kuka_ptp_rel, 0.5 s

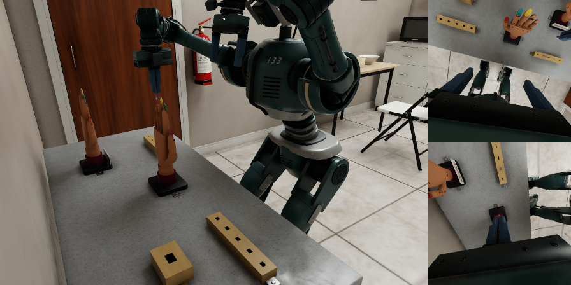R joints 120 38 -97 100 -65 97 -29, 428 -150 290, 0 1 -100, -100 -2 0, 1. L joints 132 18 -76 110 -53 101 -79, 270 19 384, 19 1 -98, 5 -100 0, 109. Torso joints 310. Base. Camera 740 773 510, -45 -80 -40, -87 50 -3

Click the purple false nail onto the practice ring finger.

R: PTP_REL {A1 -1.03, A2 -16.40, A3 1.55, A4 -11.66, A5 1.33, A6 -1.24, A7 4.72}
R: GRIP(0.2)
L: PTP_REL {A1 -0.09, A2 -0.05, A3 -0.09, A4 0.23, A5 -0.10, A6 -0.19, A7 0.16}
SET_torso({t1 1.6})
